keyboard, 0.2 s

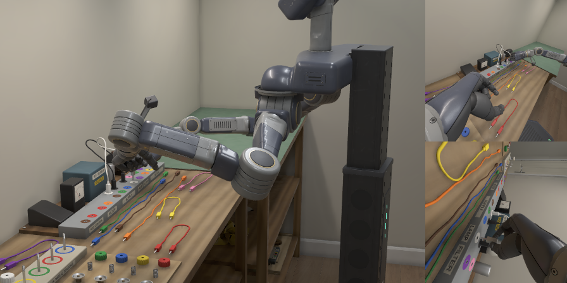R -266 598 2073, -77 60 23, -33 -5 -94, 0, tips 15 37 123, 16 58 124, 6 45 63, -10 43 56, -22 42 50. L -164 440 1562, 49 70 51, 72 0 -69, 13, tips 15 -27 125, 15 -67 125, 6 -43 74, -10 -40 66, -21 -39 59. Base. Camera 681, 0 24 97, 100 0 0

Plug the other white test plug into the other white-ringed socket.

L> x1
